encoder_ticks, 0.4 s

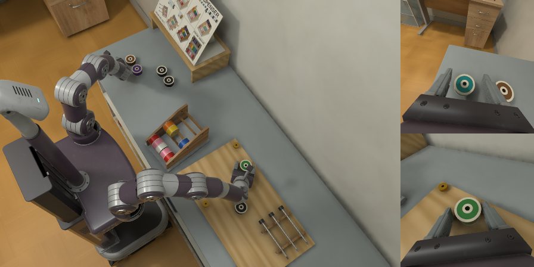R joints 26 45 58 41 -95 -48 -135, 601 -273 29, 63 51 -58, 64 -77 2, 69. L joints 35 13 81 60 -105 43 -32, 342 569 69, 0 81 -58, 100 -1 0, 69. Torso joints 645. Base. Camera 86 -603 1548, 26 35 -90, 83 -55 2
2349,2563,2710,2510,965,1502,508,69,2450,2198,2964,2733,859,2538,1689,69,645,0,0,2048

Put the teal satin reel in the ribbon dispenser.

2348,2563,2710,2510,965,1502,508,69,2450,2217,2969,2718,850,2540,1701,69,645,0,0,2048
